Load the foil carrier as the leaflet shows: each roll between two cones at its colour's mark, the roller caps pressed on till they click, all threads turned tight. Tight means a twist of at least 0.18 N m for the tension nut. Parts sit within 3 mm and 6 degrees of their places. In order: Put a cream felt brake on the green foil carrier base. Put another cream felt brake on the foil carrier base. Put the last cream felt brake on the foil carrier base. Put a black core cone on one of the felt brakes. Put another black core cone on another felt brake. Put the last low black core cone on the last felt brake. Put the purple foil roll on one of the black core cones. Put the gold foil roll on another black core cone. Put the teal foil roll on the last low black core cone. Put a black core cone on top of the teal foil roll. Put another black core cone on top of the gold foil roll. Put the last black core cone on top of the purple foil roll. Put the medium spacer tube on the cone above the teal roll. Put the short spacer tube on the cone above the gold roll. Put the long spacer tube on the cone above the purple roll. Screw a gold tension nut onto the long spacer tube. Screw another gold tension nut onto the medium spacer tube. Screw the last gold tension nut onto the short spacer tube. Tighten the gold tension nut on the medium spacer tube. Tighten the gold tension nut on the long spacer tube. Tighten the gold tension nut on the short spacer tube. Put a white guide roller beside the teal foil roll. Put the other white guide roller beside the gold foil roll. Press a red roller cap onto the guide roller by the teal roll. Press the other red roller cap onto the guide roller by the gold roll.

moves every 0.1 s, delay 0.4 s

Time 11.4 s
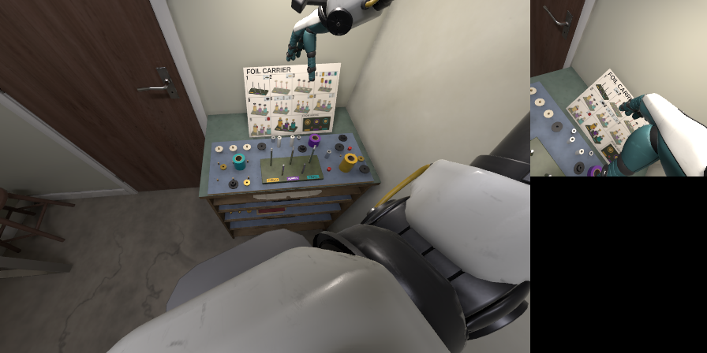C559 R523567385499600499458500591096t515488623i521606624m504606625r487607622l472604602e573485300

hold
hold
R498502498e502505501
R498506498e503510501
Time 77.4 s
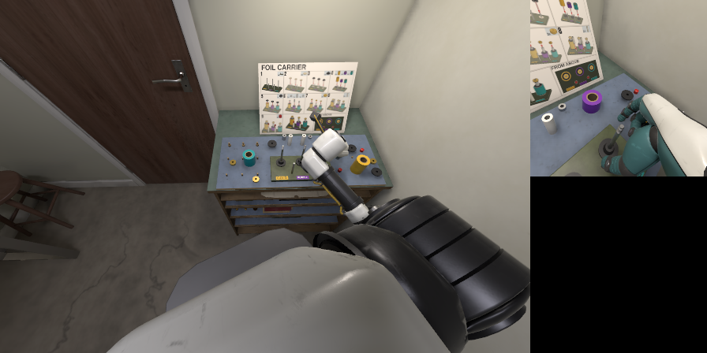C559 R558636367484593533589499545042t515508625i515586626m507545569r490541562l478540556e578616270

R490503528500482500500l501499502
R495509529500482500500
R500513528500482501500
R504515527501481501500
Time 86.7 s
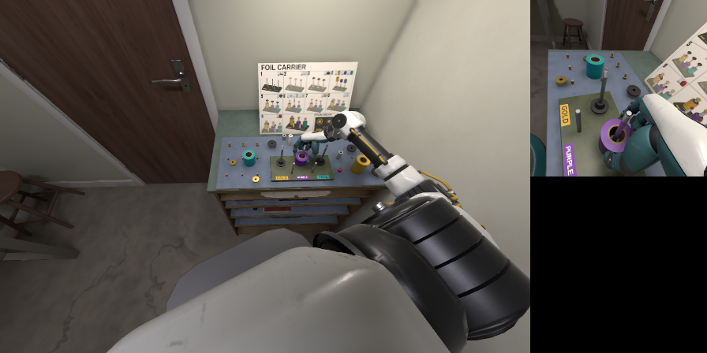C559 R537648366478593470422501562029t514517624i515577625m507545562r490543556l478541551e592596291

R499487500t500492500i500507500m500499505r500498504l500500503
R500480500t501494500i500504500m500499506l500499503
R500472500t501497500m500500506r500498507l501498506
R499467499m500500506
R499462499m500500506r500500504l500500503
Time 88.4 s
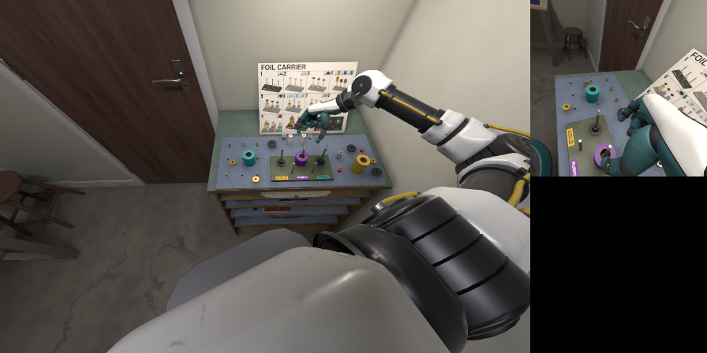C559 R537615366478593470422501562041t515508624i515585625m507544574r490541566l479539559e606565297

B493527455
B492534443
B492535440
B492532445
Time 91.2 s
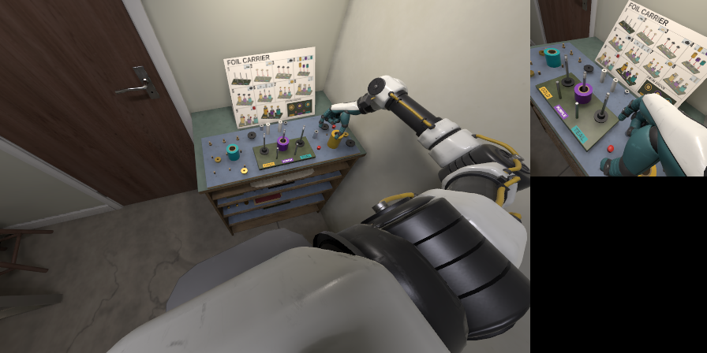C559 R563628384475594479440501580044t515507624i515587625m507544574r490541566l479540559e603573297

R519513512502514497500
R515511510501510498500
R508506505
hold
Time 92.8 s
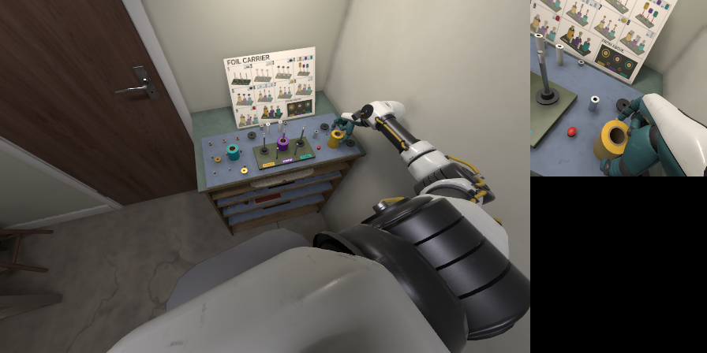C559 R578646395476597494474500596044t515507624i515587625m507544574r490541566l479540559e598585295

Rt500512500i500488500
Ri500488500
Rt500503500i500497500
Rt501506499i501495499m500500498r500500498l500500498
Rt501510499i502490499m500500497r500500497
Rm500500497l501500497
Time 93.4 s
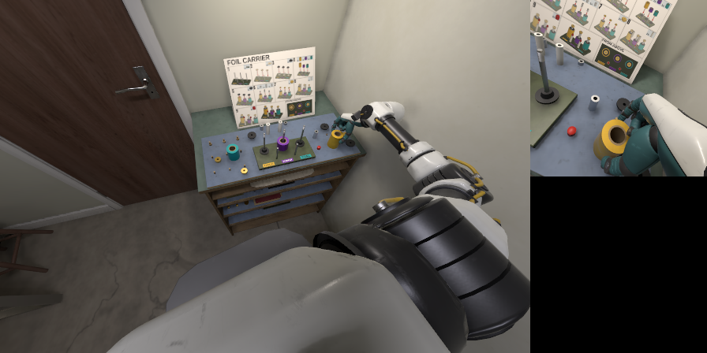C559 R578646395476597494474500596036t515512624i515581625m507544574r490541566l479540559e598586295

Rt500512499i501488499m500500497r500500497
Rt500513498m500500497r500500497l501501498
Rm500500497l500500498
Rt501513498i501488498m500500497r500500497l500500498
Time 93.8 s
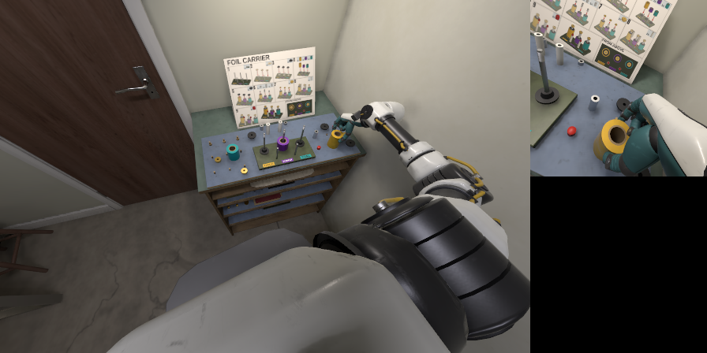C559 R578646395476597494474500596030t515516624i515578625m507544572r490541564l478540558e598586295

hold
R500493499t501512498m500500497r500501497l500501498
R500485499
R499473499500497499500m500500497l500501498
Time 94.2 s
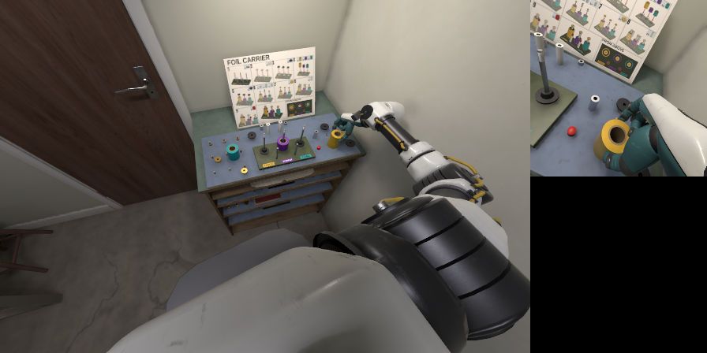C559 R578646395476597494474500596029t515516624i515577626m507544568r490541561l479540555e598586295

R497463499500494500500m500501498r499501498
R494451499500492500500
R490445498500490500500
R481446496500489500500
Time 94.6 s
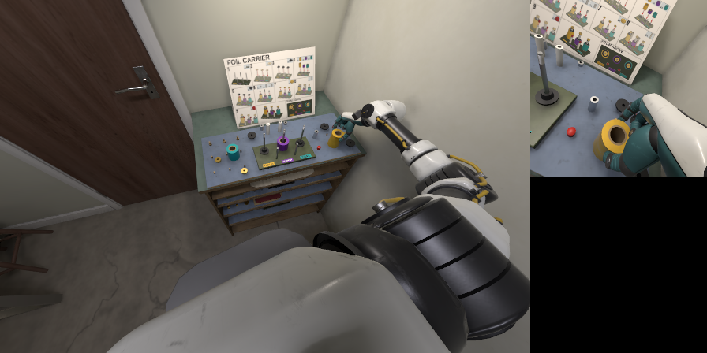C559 R578644395476597494474500596029t515516624i515577625m507544565r490541558l479541553e599584295

R472450494500489500500
R461458493500489500500
R454467492500489500500
R448477491500489501500
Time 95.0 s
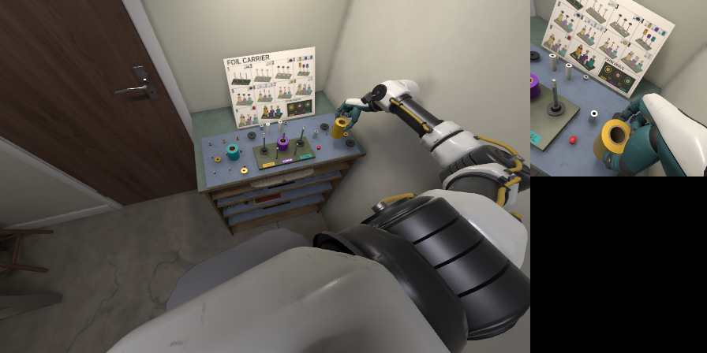C559 R576626395478597491464500593030t515516624i515577625m507545563r490542556l478541551e604571297

R446485491500489501500
R443491491500489500500
R442495491500489500500
R442499491500489500500
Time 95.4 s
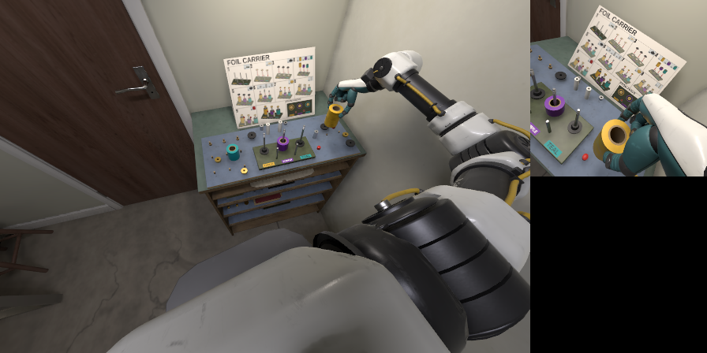C559 R562609392480597488449500586030t515516624i515577625m507545563r490542556l478541551e604567300

R443501491500489500500
R443503490500489500500
R443505490500489500500
R445507490500490500500
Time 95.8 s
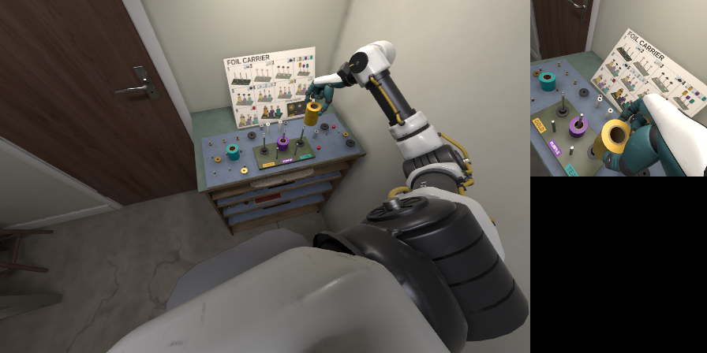C559 R539605389481597485436500577030t515516624i515577625m507545563r490542556l478541551e590584306

R448508490500490500500
R458507492500492500500
R472506494500495500500
R486503496
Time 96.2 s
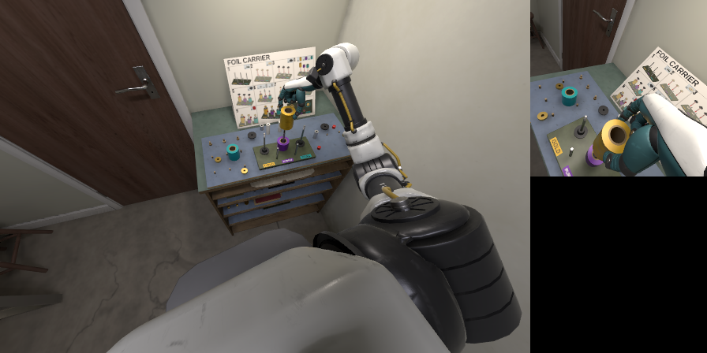C559 R516607385484597482425500566030t515516624i515577625m507545563r490542556l478541551e566599313

R495500498
hold
hold
R499500497t502512498r500501500l500501499
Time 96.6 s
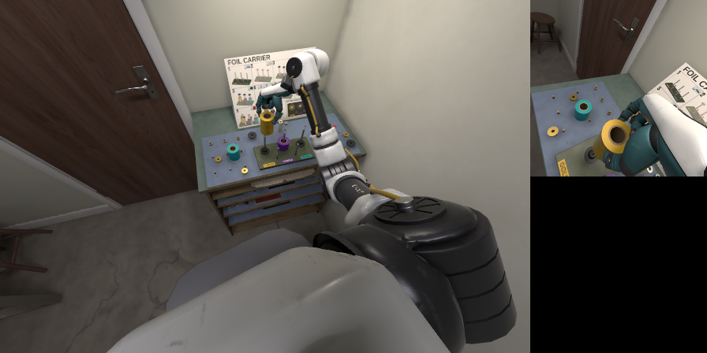C559 R500611382486597480418500557030t515516624i515577625m507545563r490542556l478541551e548605314

R499502496
hold
R500499498
R500501498
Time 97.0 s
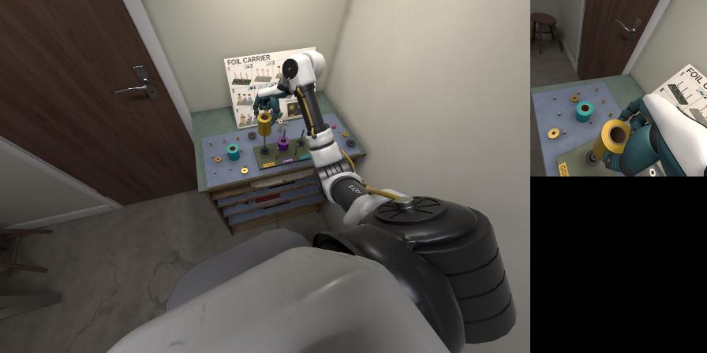C559 R498612382486597480418500557030t515516624i515577625m507545563r490542556l478541551e546605314

R499505498
R499510499
R500514499499500501500
R501520499
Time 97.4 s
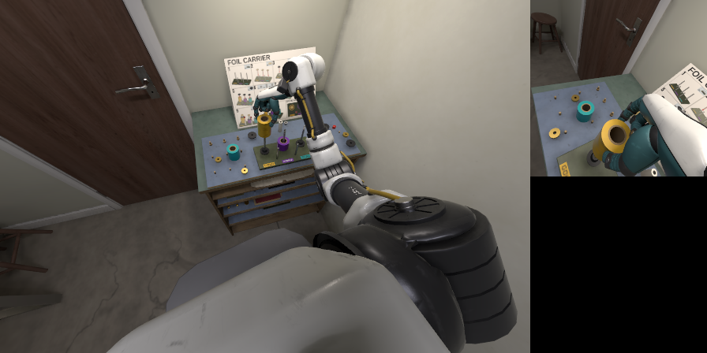C559 R498613382486597480418500557030t516516624i515577625m507545563r490543556l478542551e546606313

R501524499
R499528499
R499528499
R499528499
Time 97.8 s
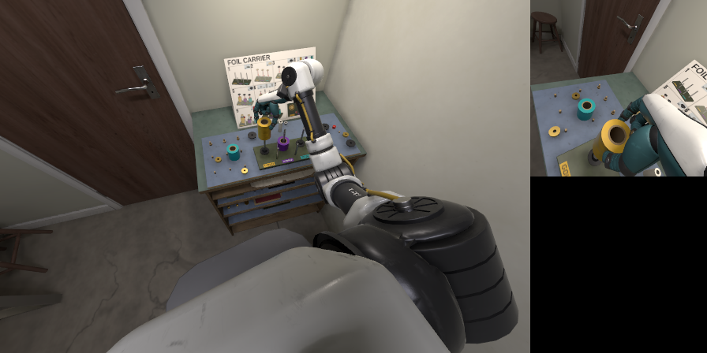C559 R498617381485597479418500557030t516516624i515577625m507545563r490543556l478542551e547607311

R499526498
R500522498
R500517499t500512499
R500509499
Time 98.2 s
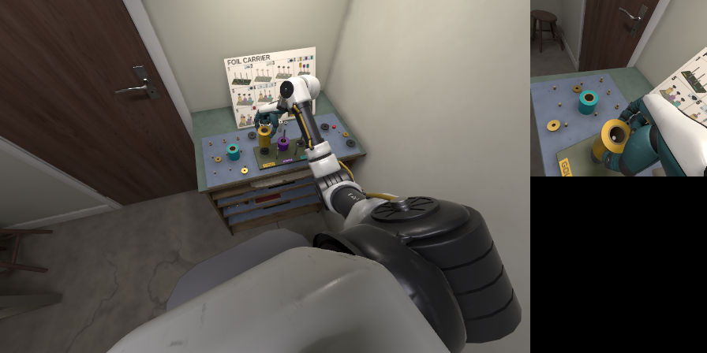C559 R498629382485597479418500557030t516516624i515577625m507545563r490543556l478542551e546610308

hold
hold
hold
Rt500506499i501494499
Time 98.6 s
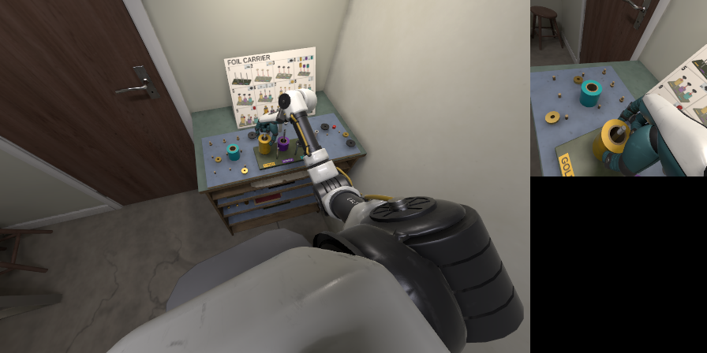C559 R498639382485597479418500557030t516516624i515577625m507545563r490543556l478542551e546612305

R499497499t500500499i500499500
R499495499t500498500i500502500
R499493499t500496500i500504500
R500488499t500491500i500510500m500499503r500499502l500499501
R499482498m500499506r500499504l501497503
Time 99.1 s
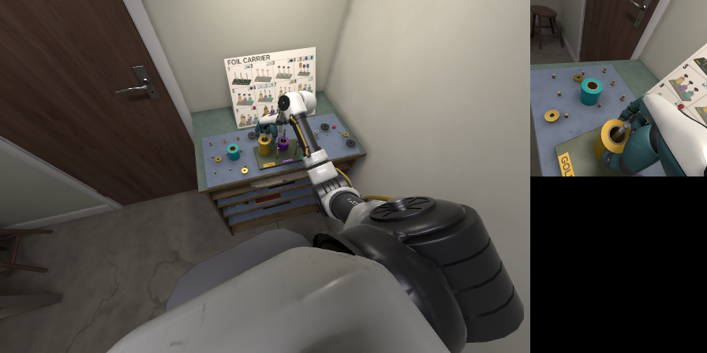C559 R498640382485597479418500557031t516515624i515577625m507545563r490543556l478542551e546613305

R497472499499500501500t499495500m500500506l500499504
R494466499498500501500i500501500m500500506r500499506l501499503
R489471498498500501500m500500505r500499505l501499506
R482481497498500501500r500499505
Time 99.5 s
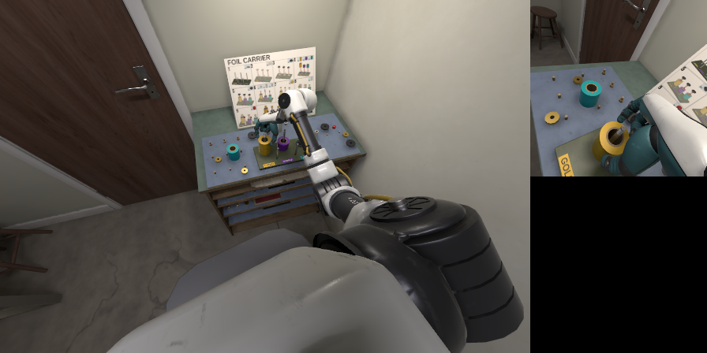C559 R498637382485597479418499557041t516509624i515584626m507544565r490542557l478541551e546612305

R473495496498500501500m499500502r500500502
R465505496497500502500r500500502
R459516495497500502500m500500501r500500501
R457522495497500502500
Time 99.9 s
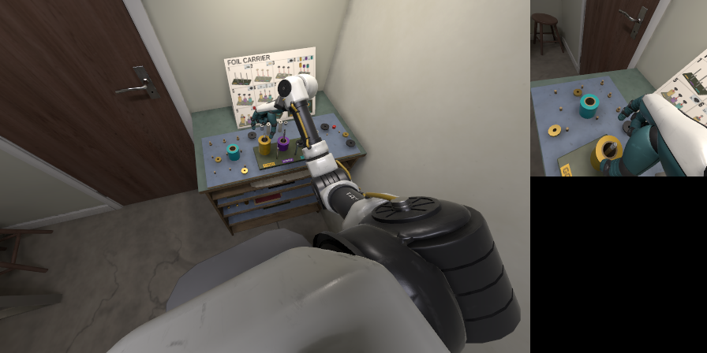C559 R495626381484596477418500557045t515506624i515587626m507544572r490541564l479539557e544610309

R458527494497500502500
R461527495497500502500
R470523496
R480517497500500501500
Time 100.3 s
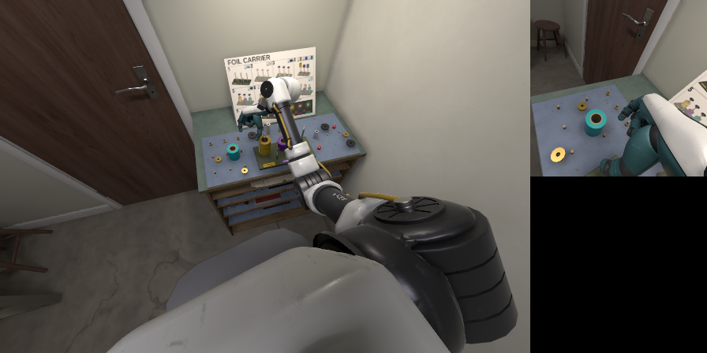C559 R481630380481594473418500557045t515506624i515587626m506544574r490540566l479539559e532610309

R490508498
hold
hold
R500499498
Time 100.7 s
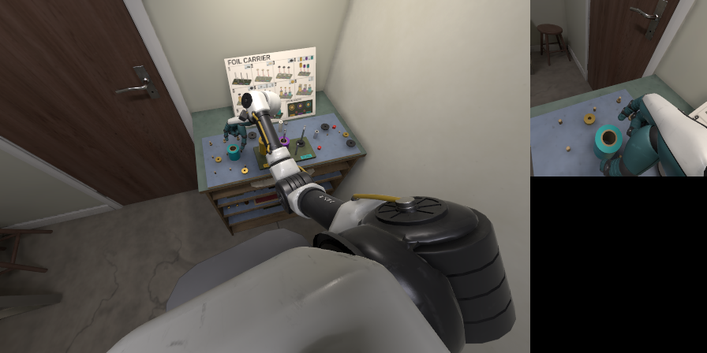C559 R467641379479593469418500557045t515506624i515587626m506544574r490540566l479539559e520610306

R500501498
R500508497
R501516497
R500517497
R500512499500500500500
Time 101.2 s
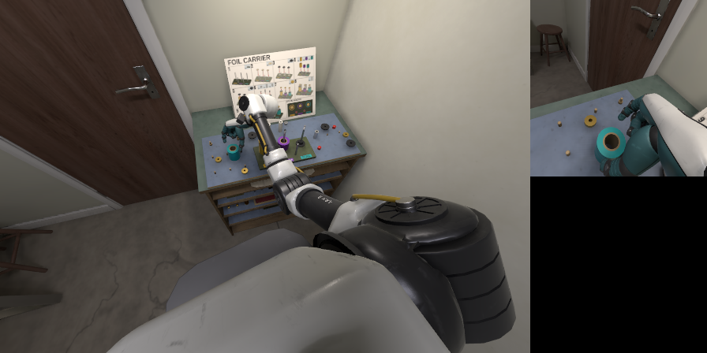C559 R465642379478593470418500557045t515506624i515587626m506544574r490540566l479539559e518610306

R500506499
R500501499
hold
hold
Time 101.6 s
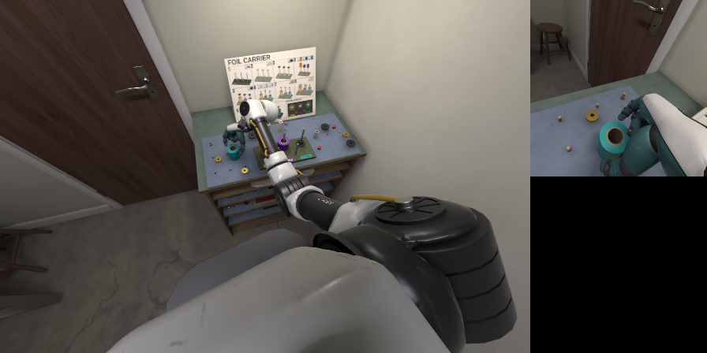C559 R465648378479593469418500557045t515506624i515587626m506544574r490540566l479539559e519611305

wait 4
Rt500512500i500489500
hold
Rt500511500i500489500
Rt501500500i500499500
Rt501503499i501495499m500500498r500500498l500501498
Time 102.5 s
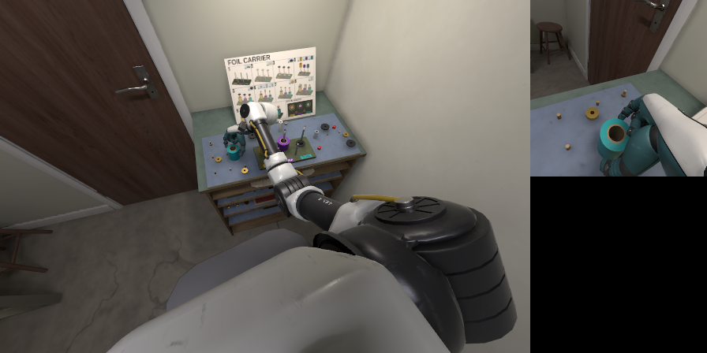C559 R465650378478593469418500557045t515506624i515587626m506544574r490540566l479539559e519611304

R500498498t500508499i501491499m500500497r500500497l501500497
Rt500509499m500500497l501500497
Rt500512499i501488499m500500497r500500497l501500497
Rt501513498i501488498m500500497r500500497
Rm500500497l500500498
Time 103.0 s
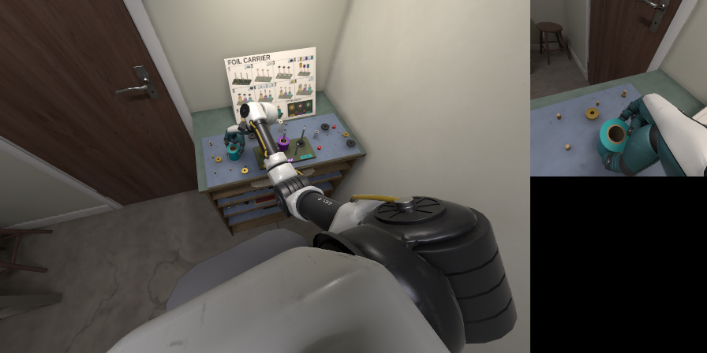C559 R465650378478593469418500557032t515515624i515579626m506544574r490541566l479539559e519611304

Ri501488498m500500497r500500497l500500498
R499495499
R499489499t501512499m500500497r500501497l500501498
R500480499
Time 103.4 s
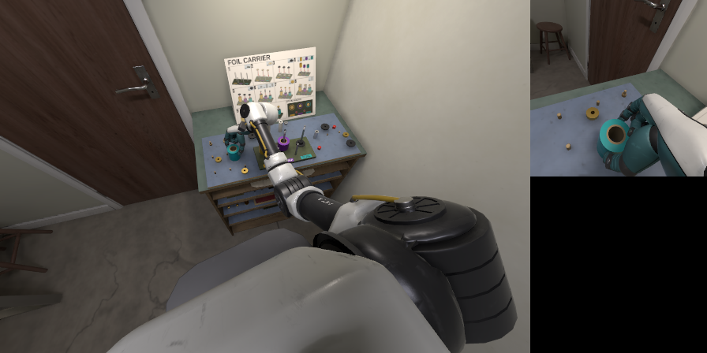C559 R465650378478593469418500557030t515516624i515577626m506544569r490540561l479539555e519611304

R500471499m500500497r500501498
R502460500m500501498r500501498l500501499
R505451500
R511447501
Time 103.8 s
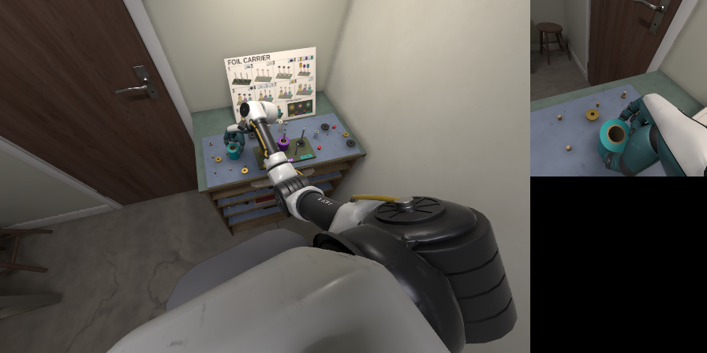C559 R465647378478593469418500557030t515516624i515577625m507544566r490541558l479540553e519611304

R517448502m500500499r499501499l500501499
R526454505
R536462506
R544470508
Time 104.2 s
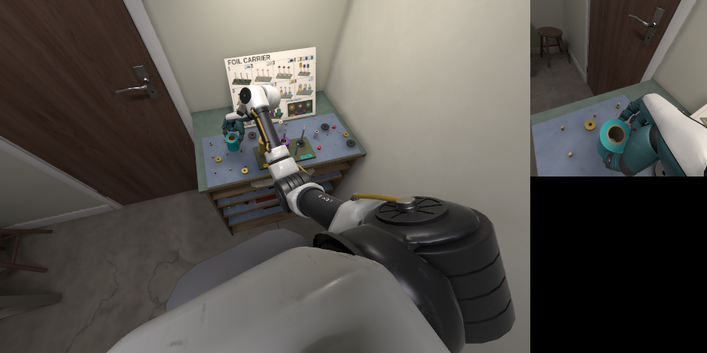C559 R467631378478593470418500557030t515516624i515577625m506545563r490542556l478541551e519609307

R549478509
R551486509
R553492510
R553497510
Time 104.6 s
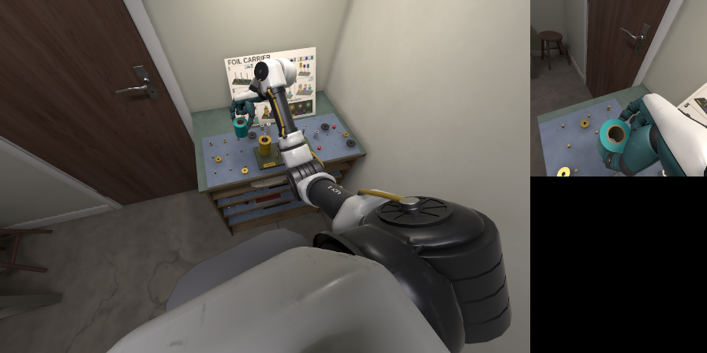C559 R479614381479593470418500557030t515516624i515577625m507545562r489543556l478542551e527605313

R553499510
R553502510
R553504509
R552506509
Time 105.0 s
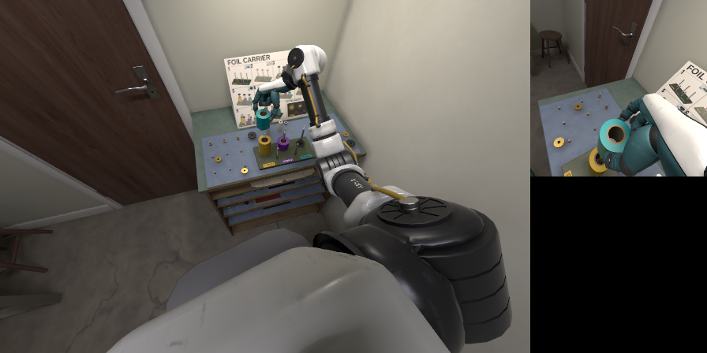C559 R500609385479593469418500557030t515516624i515577625m507545562r489543556l478542551e546601318

R550507509
R543508508
R531507505
R518505502
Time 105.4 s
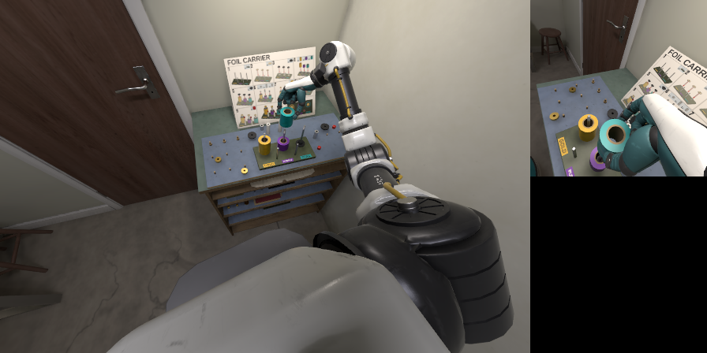C559 R522611390478593469418500557030t515516624i515577625m507545562r489543556l478542551e564594318

R507501500
hold
hold
hold
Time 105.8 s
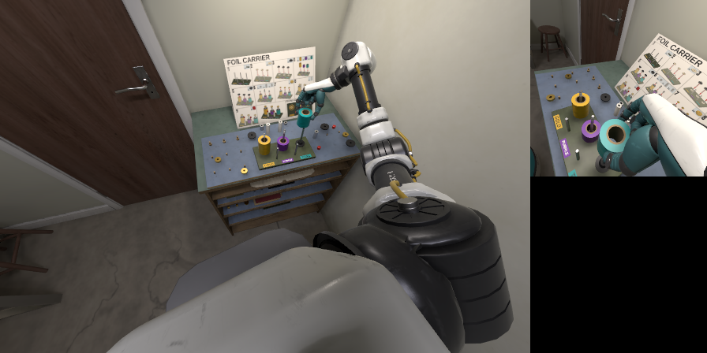C559 R538615393478593469418500557030t515516624i515577625m507545562r489543556l478542551e572589318

R499500497
R499502496
hold
R500500498
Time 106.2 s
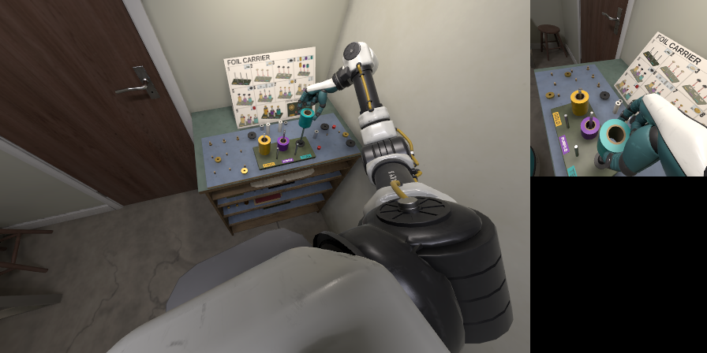C559 R539616393478593469418500557030t515516624i515577625m507545562r489543556l478542551e572588318

R500501499
R499504499
R499509499499500500500
R499514499499500499500
